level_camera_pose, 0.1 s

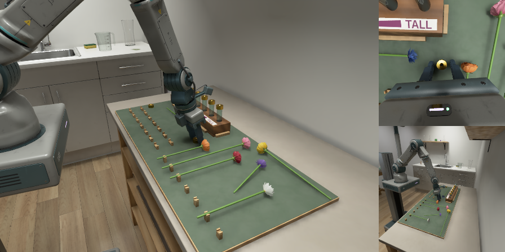R 14 423 771, 23 96 15, 54 0 -84, 41. Base. Camera 1273, -1 44 90, 100 2 0
R504606443523596515554500416041 B500500500

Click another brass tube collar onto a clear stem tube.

hold
